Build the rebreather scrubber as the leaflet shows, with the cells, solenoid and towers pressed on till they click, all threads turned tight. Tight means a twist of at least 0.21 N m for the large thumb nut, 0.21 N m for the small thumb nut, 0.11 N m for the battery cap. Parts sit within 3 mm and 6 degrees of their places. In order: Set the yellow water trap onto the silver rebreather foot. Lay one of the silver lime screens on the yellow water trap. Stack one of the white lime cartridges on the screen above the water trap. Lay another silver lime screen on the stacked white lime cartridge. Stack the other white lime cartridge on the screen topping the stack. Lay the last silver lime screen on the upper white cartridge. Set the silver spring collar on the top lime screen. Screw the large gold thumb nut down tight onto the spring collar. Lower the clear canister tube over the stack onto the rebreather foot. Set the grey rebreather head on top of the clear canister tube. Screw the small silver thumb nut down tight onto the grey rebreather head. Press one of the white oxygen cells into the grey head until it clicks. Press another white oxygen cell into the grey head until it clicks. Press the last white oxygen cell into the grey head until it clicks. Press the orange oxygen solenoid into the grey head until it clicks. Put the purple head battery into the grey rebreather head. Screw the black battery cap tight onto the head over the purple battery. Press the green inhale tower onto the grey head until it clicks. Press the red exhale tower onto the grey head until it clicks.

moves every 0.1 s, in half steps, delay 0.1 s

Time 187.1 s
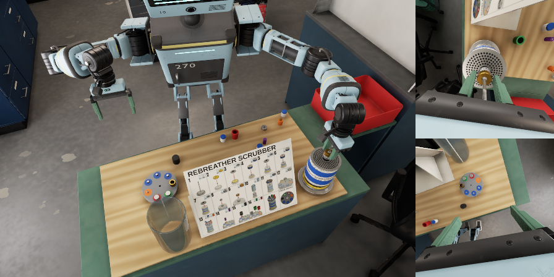C552 R408682423505596474403499477110e345657477 L606718398498600500484500599037e600670475

L500500500500548500500
L500500500500544500500
L500500500500528500500
L500500500500510500492
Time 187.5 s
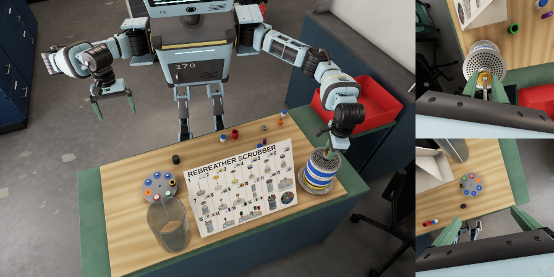C552 R408682423505596474403499477110e345657477 L606718398499600500512500599029e600670475

hold
hold
L500500500500522500500
L500500500500540500500
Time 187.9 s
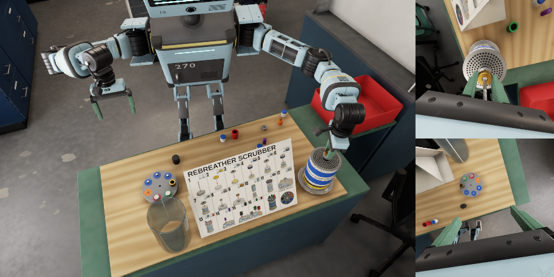C552 R408682423505596474403499477110e345656477 L606718398499600500520500598029e600670475

L500500500500530500500
hold
hold
L500500500500524502500
